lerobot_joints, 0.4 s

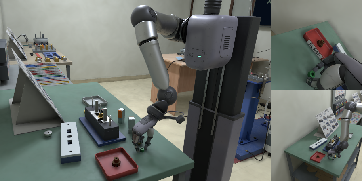R joints 104 -11 33 102 53 54 -35, 436 58 12, 0 0 -100, 99 -15 0, 8, tips 13 25 104, 13 55 105, 5 37 62, -8 34 55. Torso joints 826. Base. Camera 886 547 436, -61 -73 -31, -78 63 5
{"j1.pos": 104.1, "j2.pos": -11.3, "j3.pos": 33.1, "j4.pos": 102.0, "j5.pos": 52.6, "j6.pos": 53.9, "j7.pos": -35.0, "grip.pos": 10, "thumb_x.pos": 12.6, "thumb_y.pos": 25.3, "thumb_z.pos": 104.3, "index_x.pos": 12.7, "index_y.pos": 55.2, "index_z.pos": 105.0, "middle_x.pos": 5.1, "middle_y.pos": 36.7, "middle_z.pos": 62.3, "ring_x.pos": -8.2, "ring_y.pos": 34.1, "ring_z.pos": 55.1, "t1.pos": 825.8, "forward.pos": 0.0, "left.pos": 0.0, "turn_left.pos": 0.0}

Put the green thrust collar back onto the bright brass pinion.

{"j1.pos": 104.1, "j2.pos": -11.3, "j3.pos": 33.1, "j4.pos": 102.0, "j5.pos": 52.6, "j6.pos": 53.9, "j7.pos": -35.0, "grip.pos": 5, "thumb_x.pos": 13.1, "thumb_y.pos": 28.8, "thumb_z.pos": 103.5, "index_x.pos": 13.2, "index_y.pos": 50.4, "index_z.pos": 104.7, "middle_x.pos": 5.0, "middle_y.pos": 36.7, "middle_z.pos": 61.8, "ring_x.pos": -8.0, "ring_y.pos": 33.5, "ring_z.pos": 54.6, "t1.pos": 825.8, "forward.pos": 0.0, "left.pos": 0.0, "turn_left.pos": 0.0}
